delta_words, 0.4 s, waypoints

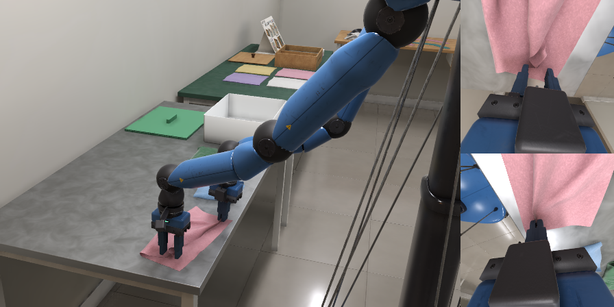R 7 792 1386, -6 100 3, -90 -7 43, 2. L -134 783 1168, -1 100 0, 93 1 -37, 36. Base. Camera 1612, 2 38 92, 100 -4 0

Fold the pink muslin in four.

R right 0 tipaway 0 close 2 L down 7 away 2 ccw 1 tipright 1 open 1 B500500500
